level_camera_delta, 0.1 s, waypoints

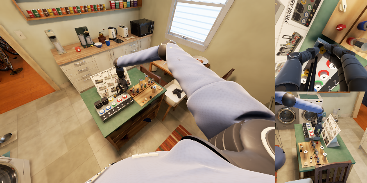R -162 806 722, 0 100 0, 92 0 -39, 11, tips 0 -16 176, 15 17 178, -15 17 178. Base. Head -17 49. Camera 1736, 1 76 65, 100 -1 0

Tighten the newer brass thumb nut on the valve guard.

R501500501500576500489t500512495i500491497m500490496 B500500500 E501500
